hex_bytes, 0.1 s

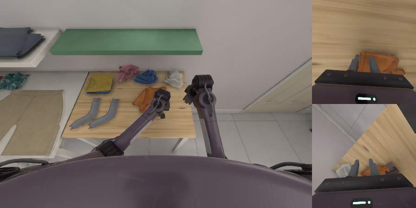R 193 561 379, 0 97 25, -66 19 -73, 30. L 16 688 366, -9 99 9, -100 -9 1, 30. Base. Head 0 58. Camera 719, 0 85 53, 100 0 0

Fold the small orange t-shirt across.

800800800800800800BAA80280C82D7FC8277E9B94800800800800800
